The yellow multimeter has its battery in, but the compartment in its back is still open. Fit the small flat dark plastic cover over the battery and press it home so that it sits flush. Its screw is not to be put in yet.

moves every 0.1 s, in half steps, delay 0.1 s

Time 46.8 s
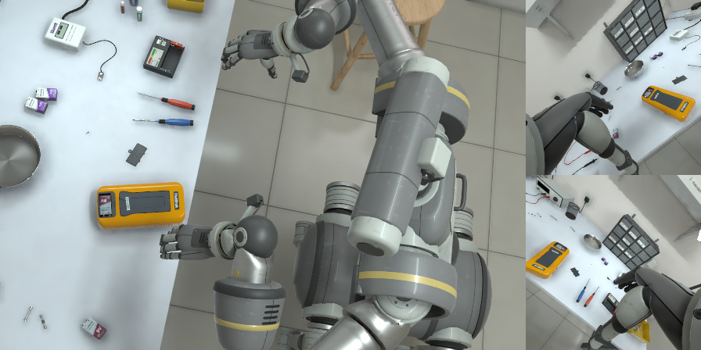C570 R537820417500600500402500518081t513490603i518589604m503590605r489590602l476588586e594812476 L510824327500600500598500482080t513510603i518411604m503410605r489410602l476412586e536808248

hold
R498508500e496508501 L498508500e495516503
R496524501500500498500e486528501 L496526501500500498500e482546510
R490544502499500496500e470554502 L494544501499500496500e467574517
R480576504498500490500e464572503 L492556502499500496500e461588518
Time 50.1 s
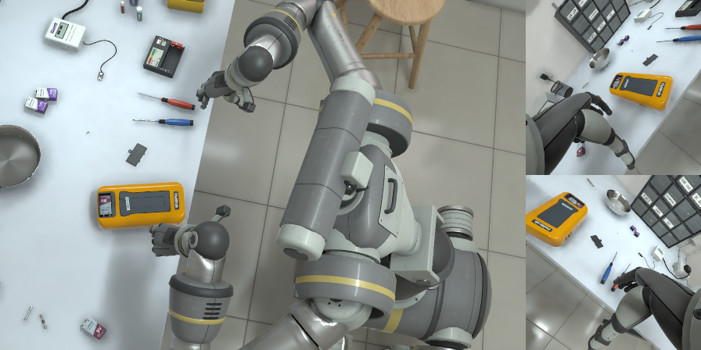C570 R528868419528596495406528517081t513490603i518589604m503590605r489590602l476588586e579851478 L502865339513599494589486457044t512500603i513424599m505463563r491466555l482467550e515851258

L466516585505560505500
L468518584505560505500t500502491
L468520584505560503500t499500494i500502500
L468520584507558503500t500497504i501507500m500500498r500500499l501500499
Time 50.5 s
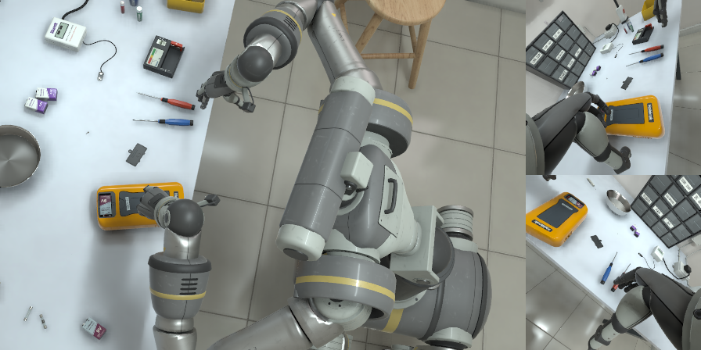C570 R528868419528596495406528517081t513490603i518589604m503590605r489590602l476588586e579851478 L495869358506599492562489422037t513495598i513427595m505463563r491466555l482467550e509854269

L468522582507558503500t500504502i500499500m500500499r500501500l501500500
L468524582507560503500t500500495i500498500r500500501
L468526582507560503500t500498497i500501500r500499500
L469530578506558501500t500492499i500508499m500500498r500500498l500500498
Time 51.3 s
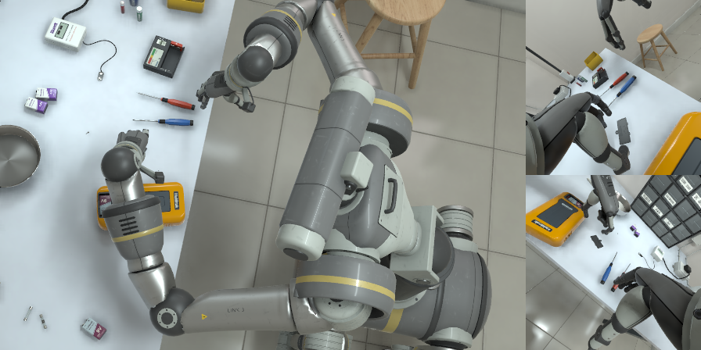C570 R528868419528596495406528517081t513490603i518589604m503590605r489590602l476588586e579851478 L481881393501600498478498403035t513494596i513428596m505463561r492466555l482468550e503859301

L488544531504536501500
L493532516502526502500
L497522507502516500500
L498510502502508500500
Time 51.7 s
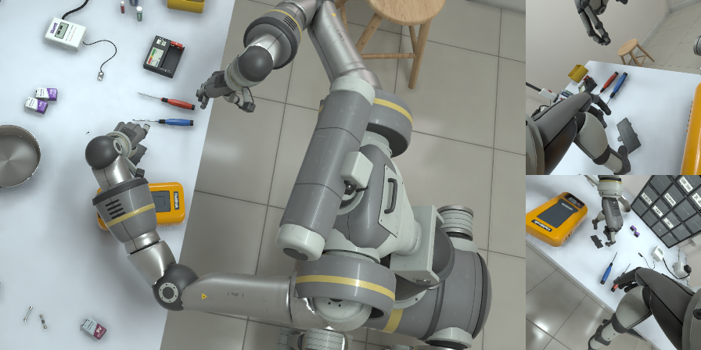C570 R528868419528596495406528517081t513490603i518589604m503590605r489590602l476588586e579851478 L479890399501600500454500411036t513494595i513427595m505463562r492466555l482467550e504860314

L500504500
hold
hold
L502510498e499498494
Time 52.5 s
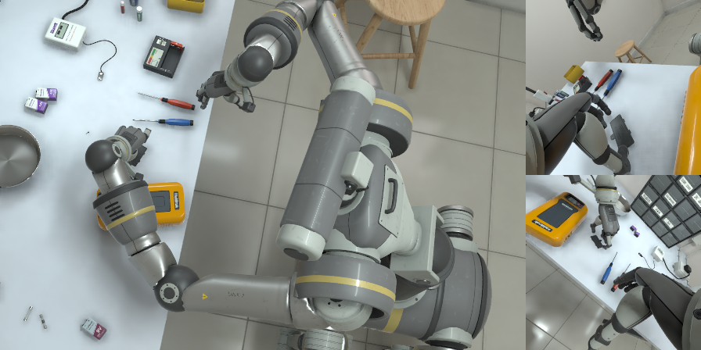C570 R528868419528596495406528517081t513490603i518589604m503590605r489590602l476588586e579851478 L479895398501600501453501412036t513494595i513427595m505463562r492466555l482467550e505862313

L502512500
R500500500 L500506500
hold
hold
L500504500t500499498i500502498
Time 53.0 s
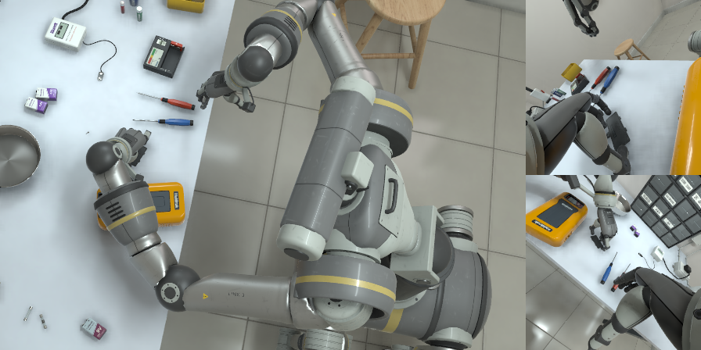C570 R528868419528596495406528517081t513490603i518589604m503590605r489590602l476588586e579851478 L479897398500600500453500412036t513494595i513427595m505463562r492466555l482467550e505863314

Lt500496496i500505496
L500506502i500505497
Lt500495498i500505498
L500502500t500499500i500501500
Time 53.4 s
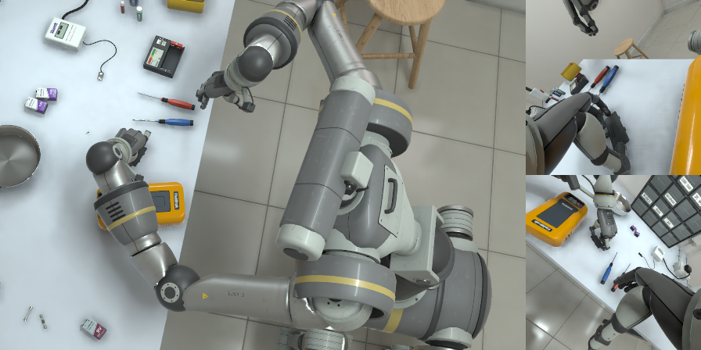C570 R528868419528596495406528517081t513490603i518589604m503590605r489590602l476588586e579851478 L479898399500600500453500412031t513491591i513431592m505463562r492466555l482467550e505863314

L500504500t500497500i500503500m500500499r500500499l500500499
Lt500496500i501505500m500500497r500500497l501500498
L500506500
Lm500500497r500500498l501500498
Lm500500497r500500498l500500498
hold
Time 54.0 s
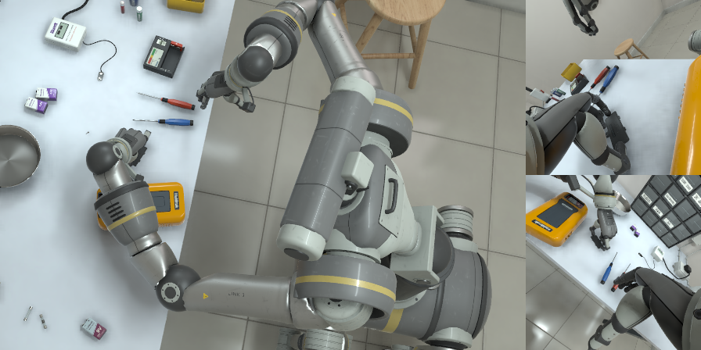C570 R528868419528596495406528517081t513490603i518589604m503590605r489590602l476588586e579851478 L479898399500600500453500412031t513491591i513431592m505463559r492466553l483467548e505863314

L500504500m500500497r500500498l500500498
L500498500
L500492500
L500484500i500504499m500499499r500499498l500499499
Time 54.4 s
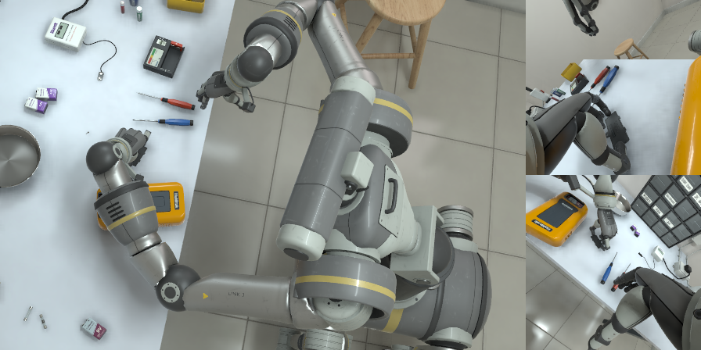C570 R528868419528596495406528517081t513490603i518589604m503590605r489590602l476588586e579851478 L479898399501600500453500412031t513491591i513431592m505463555r492466550l482467546e505863314

L500480498500498500500
L500482500500488500500
L500486500500476500500
L500484498500464500500
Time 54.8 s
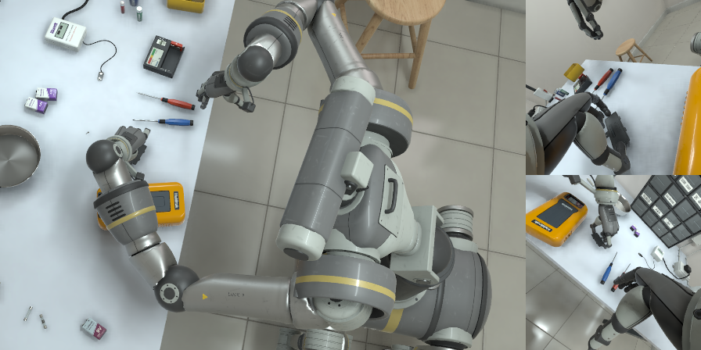C570 R528868419528596495406528517081t513490603i518589604m503590605r489590602l476588586e579851478 L479894399500600500456500410031t513491592i513431592m505462554r492466549l482466545e505862313

L497480496500454500500
L497478495500448500500
L496476491500442500500
L495476487500438500500e497494464
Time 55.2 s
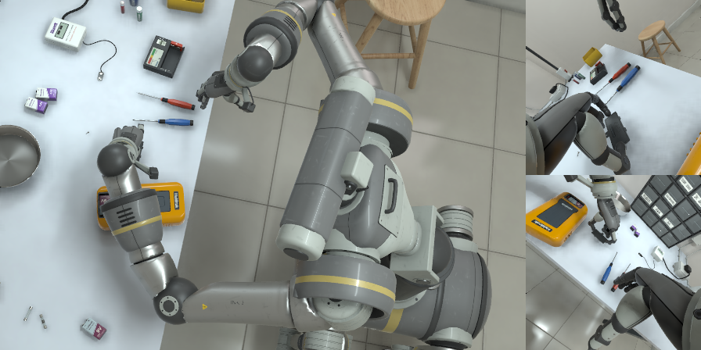C570 R528868419528596495406528517081t513490603i518589604m503590605r489590602l476588586e579851478 L479890398500600500487500401031t513491592i513431592m505462554r492466549l482466545e504863306

L495478487500438498500e496492470
L493480485500440498500
L492482483500440500500
L492484479500438500500
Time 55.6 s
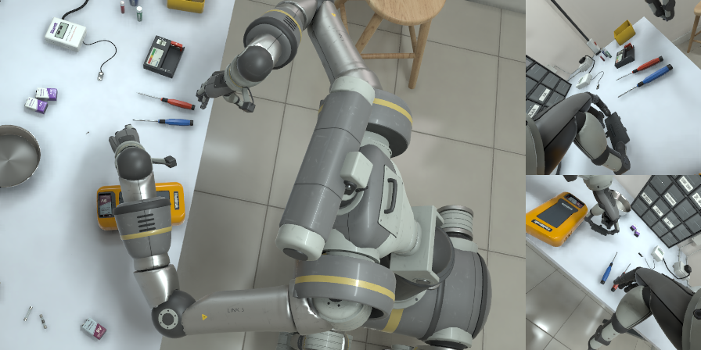C570 R528868419528596495406528517081t513490603i518589604m503590605r489590602l476588586e579851478 L477885395501600500532500405031t513491592i513431592m505462554r492466549l482466545e504862300

L491486477500438500500
L489488478500438500500
L489490478500438498500r500499499l500499499
L491490477500438498500
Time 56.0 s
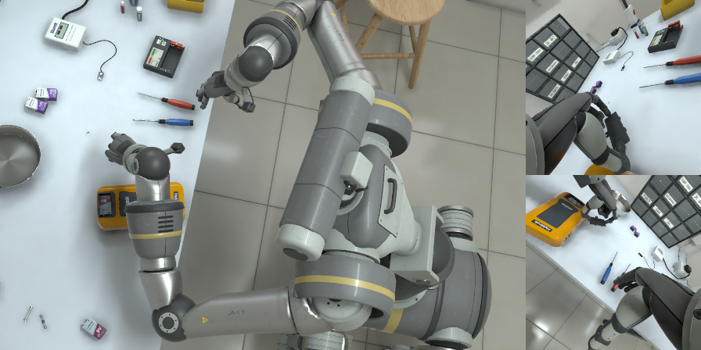C570 R528868419528596495406528517081t513490603i518589604m503590605r489590602l476588586e579851478 L475881390500600500572500430031t513491592i513431592m505462554r492466549l482466545e504862299

L491492477498440500500e497492517
L489494478498440500500e496492519
L489496476498438500500e499496525
L488498474500438500500e499498525
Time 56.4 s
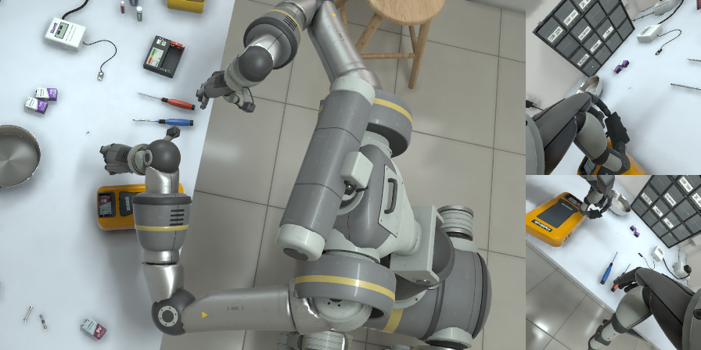C570 R528868419528596495406528517081t513490603i518589604m503590605r489590602l476588586e579851478 L473879385501600500595500469031t513491592i513431592m505462554r492465548l482465544e504861302

L489498476500440500500e492476520
L489500476498440498500e485456515
L489498476498438500500e482446514
L489500476500438500500e485448515
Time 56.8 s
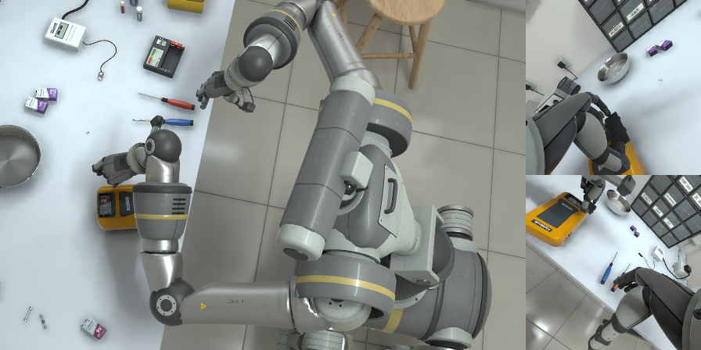C570 R528868419528596495406528517081t513490603i518589604m503590605r489590602l476588586e579851478 L471879380501600500599499515031t513491592i513431592m505462554r492465548l482465544e502857306

L489502476500440500500e487440515
L489504476500440500500e489428515
L488502474500438500500e492426518
L488504474500438498500e494436522
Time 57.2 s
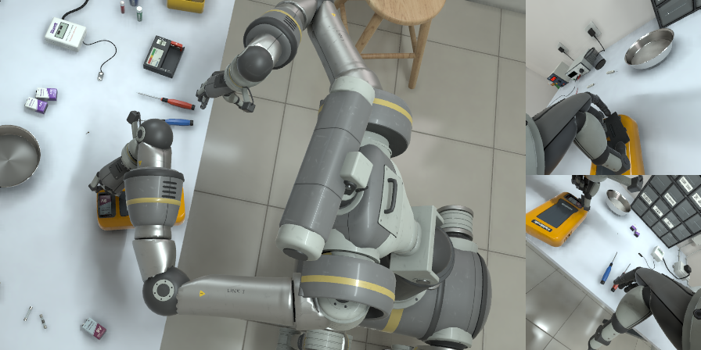C570 R528868419528596495406528517081t513490603i518589604m503590605r489590602l476588586e579851478 L468880374500600500582500558031t513491592i513431592m505462554r492465548l482465544e499843309

L489508476500438498500e497450523
L489510478500438500500e501462524
L489510478500440500500e503470526
L491512477500440500500e503478526
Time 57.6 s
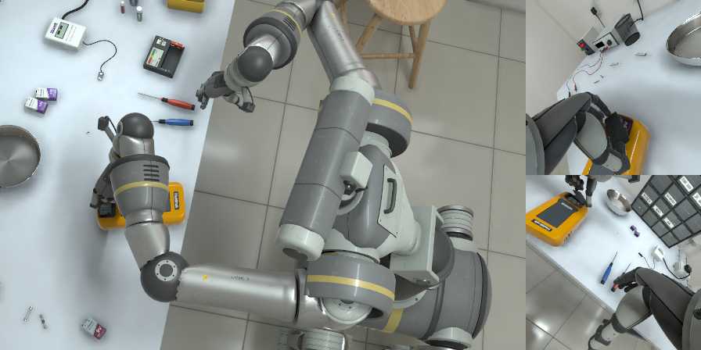C570 R528868419528596495406528517081t513490603i518589604m503590605r489590602l476588586e579851478 L466881369501600500546500589031t513491592i513431592m505462554r492465548l482465544e499832314

L492514481500444500500e503490524
L494510489500464500500e501496516
hold
hold
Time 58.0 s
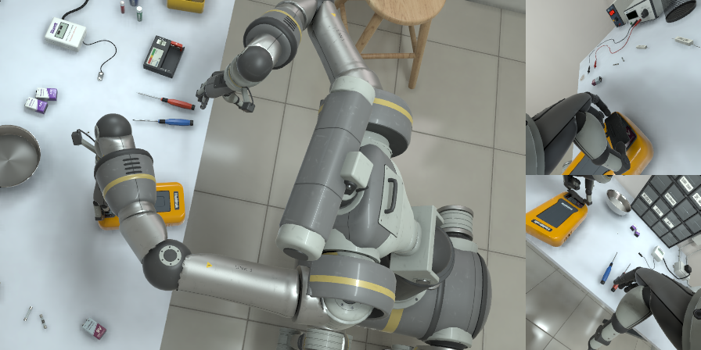C570 R528868419528596495406528517081t513490603i518589604m503590605r489590602l476588586e579851478 L464884365500600500510500600031t513491592i513431592m505462554r492465548l482465544e499829318

hold
L500508498500486498500
L499514494500472498500e501504516
L497512496500474500500e503498514
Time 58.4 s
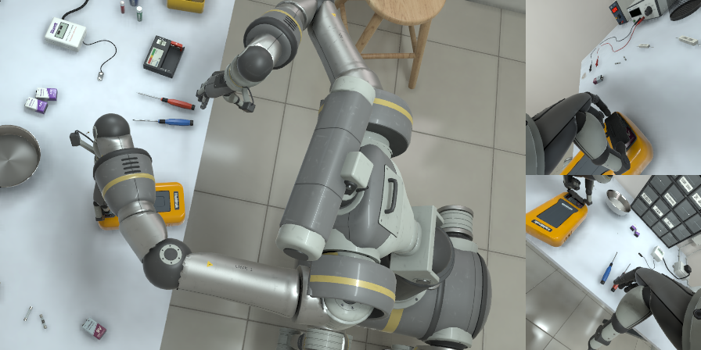C570 R528868419528596495406528517081t513490603i518589604m503590605r489590602l476588586e579851478 L464884365501600500505500600031t513491592i513431592m505462554r492465548l482465544e500829319

L498506498500482502500e502500510
hold
hold
hold
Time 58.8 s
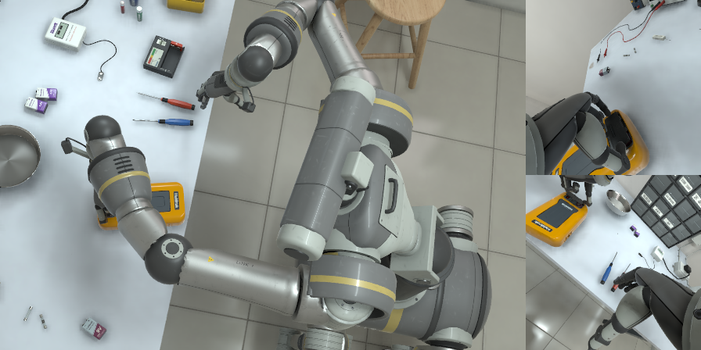C570 R528868419528596495406528517081t513490603i518589604m503590605r489590602l476588586e579851478 L464886364500600500491500600031t513491592i513431592m505462554r492465548l482465544e500829321

L502502500500498500500
L504506499500496500500e499492504
L504508499e499490504
L502504502e501492504
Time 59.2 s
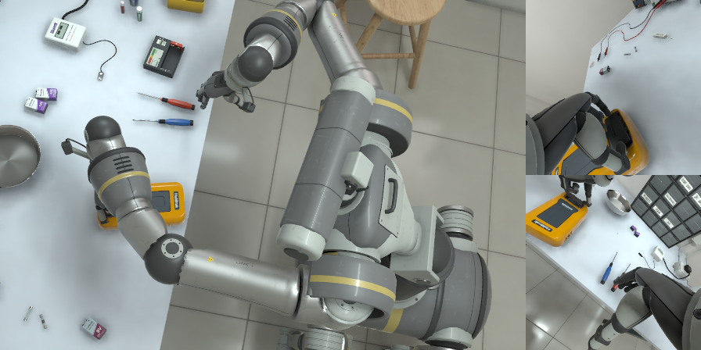C570 R528868419528596495406528517081t513490603i518589604m503590605r489590602l476588586e579851478 L464887364500600500489500599031t513491592i513431592m505462554r492465548l482465544e500829321

L500504500e501494506
L500504500e501492506
hold
hold
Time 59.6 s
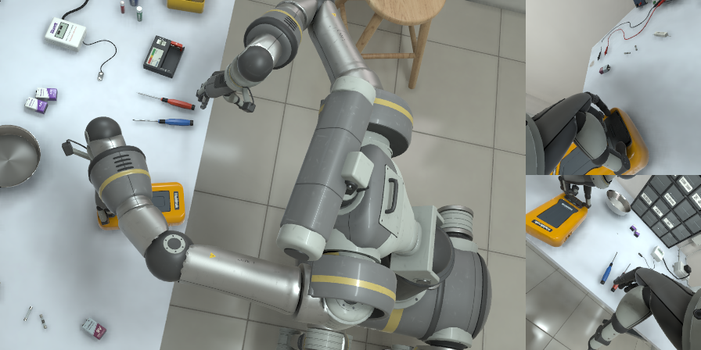C570 R528868419528596495406528517081t513490603i518589604m503590605r489590602l476588586e579851478 L464888364500600500489500599031t513491592i513431592m505462554r492465548l482465544e500827322

hold
L500500498
L499500496e498492500
hold
hold
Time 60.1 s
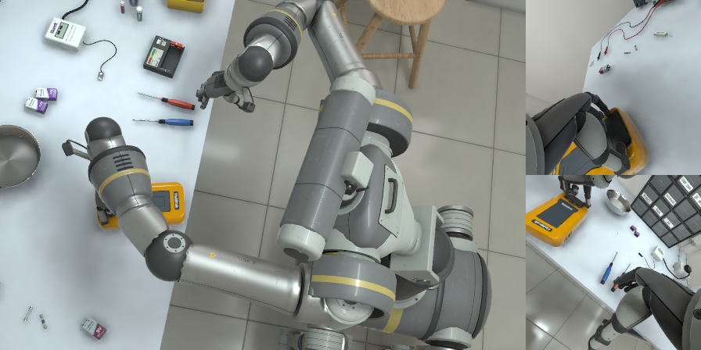C570 R528868419528596495406528517081t513490603i518589604m503590605r489590602l476588586e579851478 L464888364500600500489500599031t513491592i513431592m505462554r492465548l482465544e500826322

hold
L500500500500504500500
Le501490504
L500500500500502500500
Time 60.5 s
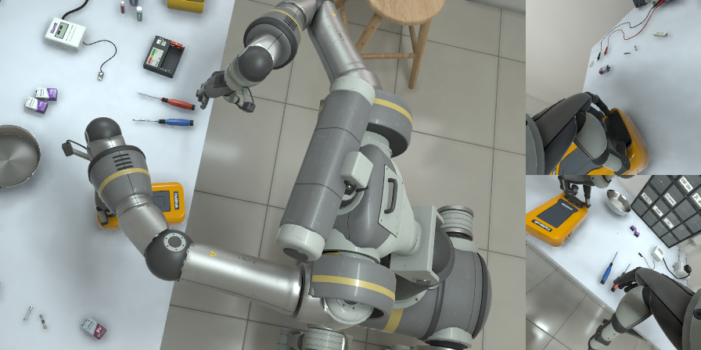C570 R528868419528596495406528517081t513490603i518589604m503590605r489590602l476588586e579851478 L464888364501600500490500600031t513491592i513431592m505462554r492465548l482465544e500826322

hold
L500502500
Lt499495499
Lt499497499i500503500
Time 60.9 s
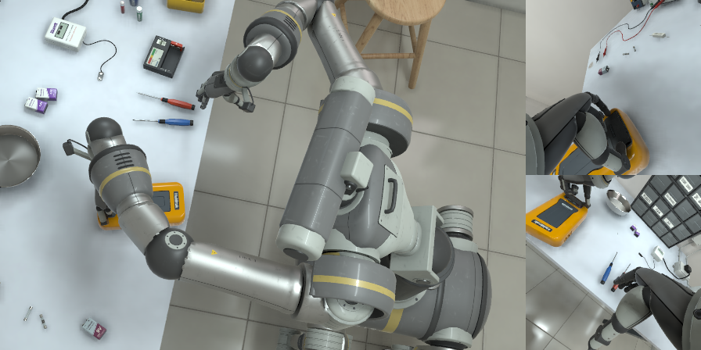C570 R528868419528596495406528517081t513490603i518589604m503590605r489590602l476588586e579851478 L464888364501600500491500600031t513491592i513431592m505462554r492465548l482465544e500825322

Lt500499500i500501500
Lt500501500i500500501
Lt501501501i500499501
Lt502502502i500498502
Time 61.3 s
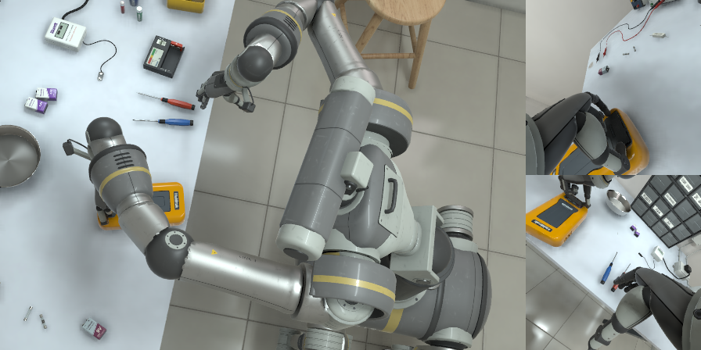C570 R528868419528596495406528517081t513490603i518589604m503590605r489590602l476588586e579851478 L464888364500600500491500600032t513491592i513431592m505462554r492465548l482465544e500825323

Lt500502502i500498502
Lt500502502i500497503
Li500496503
hold
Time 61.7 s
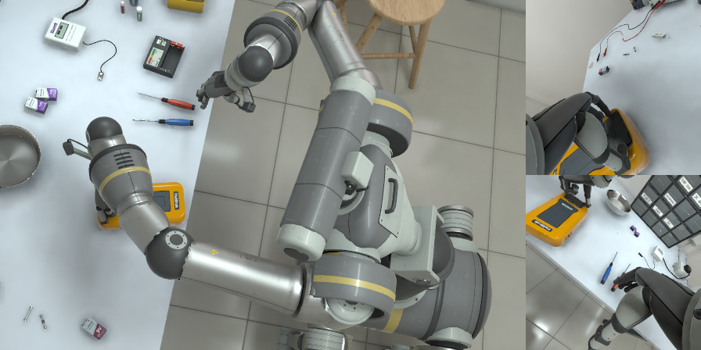C570 R528868419528596495406528517081t513490603i518589604m503590605r489590602l476588586e579851478 L464887364500600500491500600033t514492594i513431594m505462554r492465548l482465544e500824323

L500498500t500502501i499495502
L500492500
L498478500i499495501
L498466500i500498500m500500502r500500501l500500501e504472499
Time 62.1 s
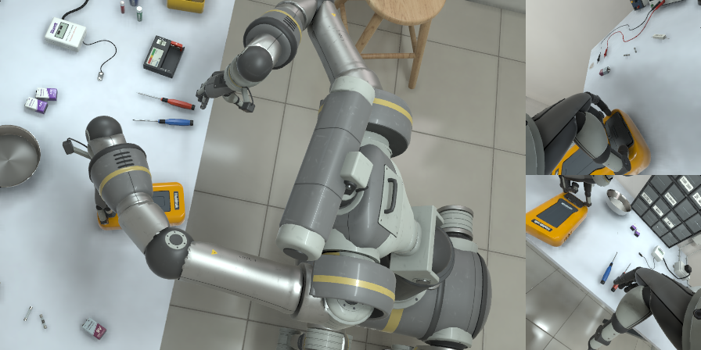C570 R528868419528596495406528517081t513490603i518589604m503590605r489590602l476588586e579851478 L464886364501600500491500600037t513494595i512427596m505462554r492465548l482465544e500824322

L500474500t499500499i500501499m500501504r500502503e502474502
Lm500500505r500501505l501502503
Lm500500505l500501503
Lm500500504r500501503
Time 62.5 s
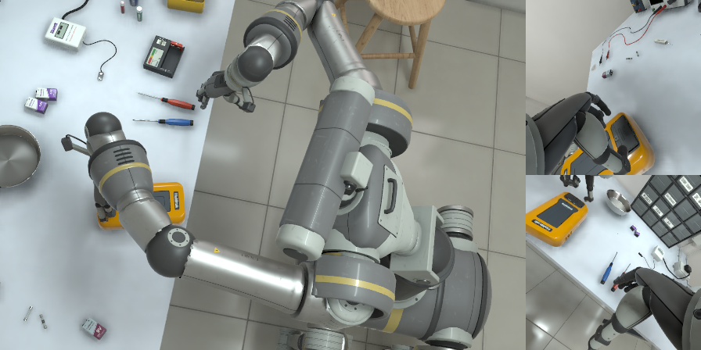C570 R528868419528596495406528517081t513490603i518589604m503590605r489590602l476588586e579851478 L464882364501600500491500600036t513494594i512427595m505463559r492466552l482466546e501820322

Lr500500502l500500501
Lt513493503i501492501m500500504r500500503l501501502
Lt534477501i503479502m499492527r499499516l501502507
Lt544457490i506464494m498456543r497478542l497495526
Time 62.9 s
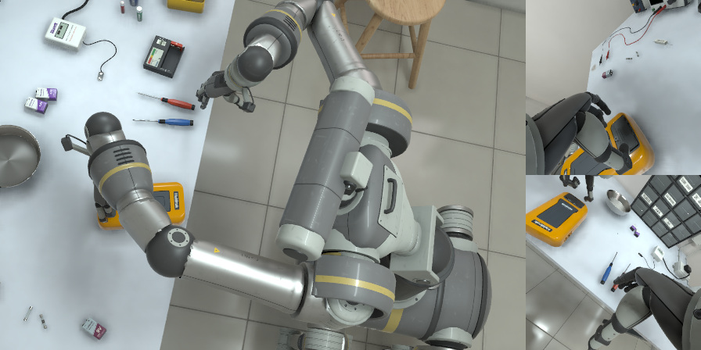C570 R528868419528596495406528517081t513490603i518589604m503590605r489590602l476588586e579851478 L464882364501600500491500600035t521490596i513422596m505463565r492467556l482467549e501820322

Lt533443475i506462485m499419525r493434539l489467538
Lt505442468i507476486m500419494r495419512l481436519
Lt488458474i505491492r497440488l486438497
Lt485479487i503498497m500491493l495464486
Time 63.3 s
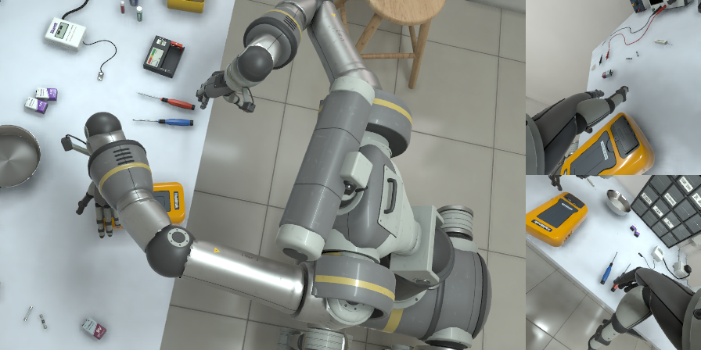C570 R528868419528596495406528517081t513490603i518589604m503590605r489590602l476588586e579851478 L464882364501600500491500600032t561425568i520381584m504380594r486396596l466421587e501820322

Lt491495499i502502502m500507506r500493494
Lt495506509i502511510m500543518r501518511l500505504
Lt492513514i502517514m501579497r504564510l507537513
Lt484517514i501519514m501576462r506583477l516564494
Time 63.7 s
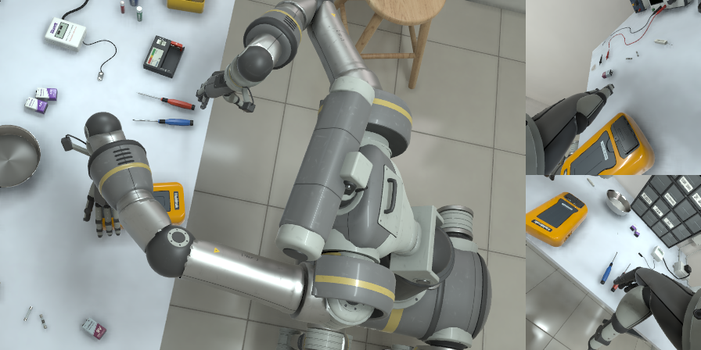C570 R528868419528596495406528517081t513490603i518589604m503590605r489590602l476588586e579851478 L464882364501600500491500600008t547417568i524388589m504404605r486396595l465405579e501820322

Lt481513509i501513508m500544451r504558453l515557466
Lt488508504i500508504r502520455l515527462
Lt495503501i500506503l505504478
Lt499502500m500500494l500500493
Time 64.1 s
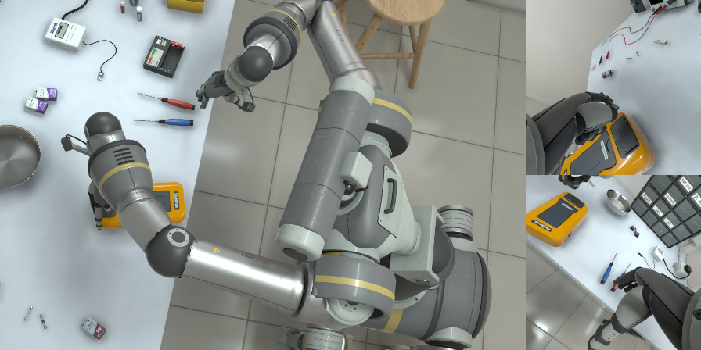C570 R528868419528596495406528517081t513490603i518589604m503590605r489590602l476588586e579851478 L464882364501600500491500600000t528432579i524404600m505467558r492468553l482469552e501820322

L500500502
L501500516t500502500l500500498
L503500532
L502500549e512524549
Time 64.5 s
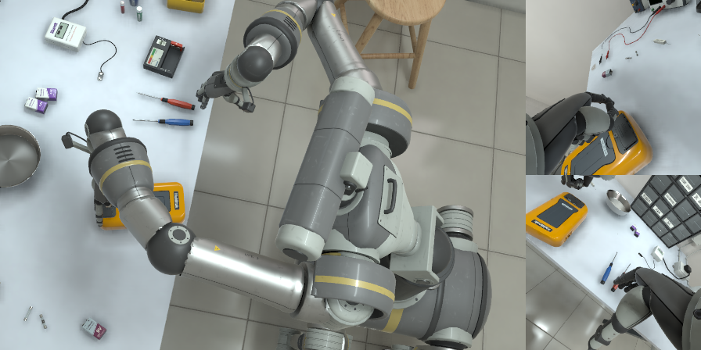C570 R528868419528596495406528517081t513490603i518589604m503590605r489590602l476588586e579851478 L464882366501600500491500600000t528434579i524407602m505467554r492468550l482469547e501820324

L502502557l500500499e516536556
L503510546e514538546
L502518528
L500518512l500499499
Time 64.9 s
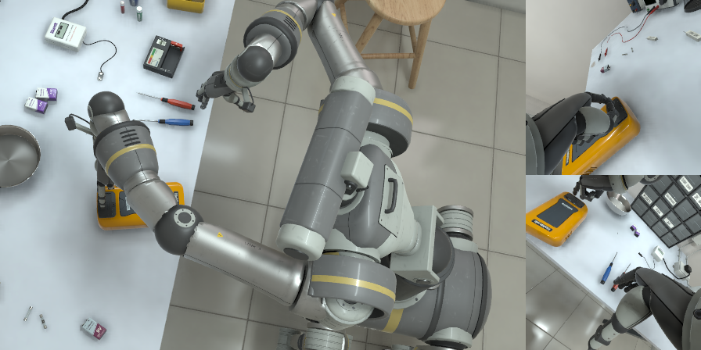C570 R528868419528596495406528517081t513490603i518589604m503590605r489590602l476588586e579851478 L465883377501600500491500600000t528435579i524407602m505467554r492468550l482469546e504827334

L501516504
L500516500e500518500
L500516500e500520498
L500514500i500500499
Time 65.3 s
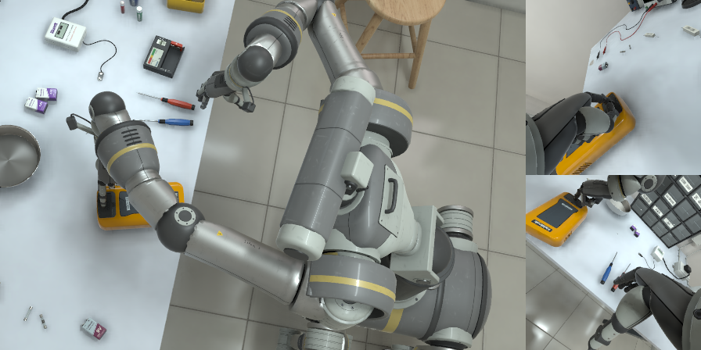C570 R528868419528596495406528517081t513490603i518589604m503590605r489590602l476588586e579851478 L465886378500600500491500600000t528435579i525407602m505467554r492468550l481468545e505830337

L500516500
L500516498i499502501
Li499502501
Li498504502
